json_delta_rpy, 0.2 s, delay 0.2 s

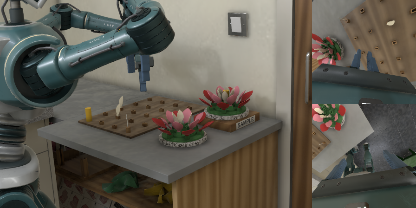R 321 -144 1148, 0 0 -100, 0 -100 0, 110. L 472 255 990, -8 -26 -96, 25 93 -27, 18. Base. Camera -133 -1489 1472, 34 90 -28, 93 -37 -6

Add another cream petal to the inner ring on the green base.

{"left": {"position": {"x": -6.5, "y": 56.6, "z": -6.2}, "rotation": {"roll": -0.3, "pitch": -0.2, "yaw": -16.6}}}
